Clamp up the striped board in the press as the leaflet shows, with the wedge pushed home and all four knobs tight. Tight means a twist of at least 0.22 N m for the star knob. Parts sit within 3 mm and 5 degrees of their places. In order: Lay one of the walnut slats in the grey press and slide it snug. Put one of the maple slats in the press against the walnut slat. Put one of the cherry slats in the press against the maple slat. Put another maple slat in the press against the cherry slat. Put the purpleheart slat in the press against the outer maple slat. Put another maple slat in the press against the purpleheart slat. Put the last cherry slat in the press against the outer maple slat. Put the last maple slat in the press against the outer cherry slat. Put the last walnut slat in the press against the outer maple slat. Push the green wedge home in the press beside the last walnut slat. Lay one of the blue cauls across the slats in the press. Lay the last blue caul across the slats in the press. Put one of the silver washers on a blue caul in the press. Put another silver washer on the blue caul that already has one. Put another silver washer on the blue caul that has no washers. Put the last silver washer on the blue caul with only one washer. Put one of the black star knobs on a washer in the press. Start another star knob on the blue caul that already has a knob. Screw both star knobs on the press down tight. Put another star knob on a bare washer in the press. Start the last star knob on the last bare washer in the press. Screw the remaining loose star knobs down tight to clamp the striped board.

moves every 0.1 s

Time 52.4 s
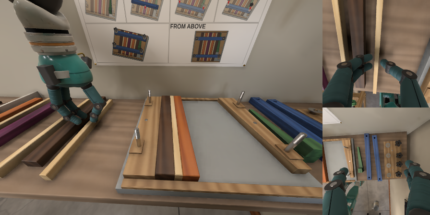C533 R601491298501597525600500496126t500425646i512574647m488574647e635450219 L452544305495600500600505496017t500518645i512484647m488484646e391454283 E509533

L500513500
L500507500
hold
L500500500
hold
Lt500496500i500504500m500504500
Li500505500
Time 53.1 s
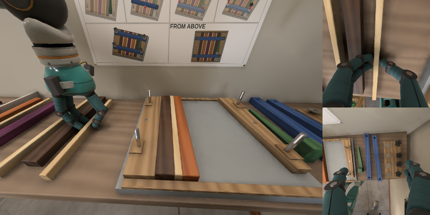C533 R601490298501597525600500496126t500425646i512574647m488574647e635450219 L452548305495600500600505496016t500517645i512484647m488484646e392456283 E509533

Lt500495500i500505500m500505500
Lt500495500i500505500m500505500
Lt500501500i500501500m500502500
Lt500488495i500510496m500509496
Lt500476487i500519490m500518491
Lt500467480i500526486m500525487
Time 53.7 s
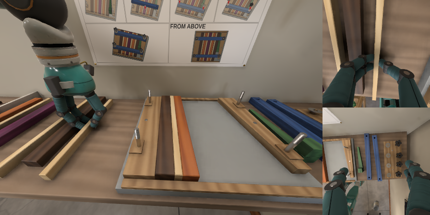C533 R601491298501597525600500496126t500425646i512574647m488574647e635450219 L452548305495600500600505496006t500512645i512489646m488489646e392456283 E509533

L500499500t500469480m500524487
L501491500m500525487
L503481500
L513470499t500470481
L525464499499501500500e515481507
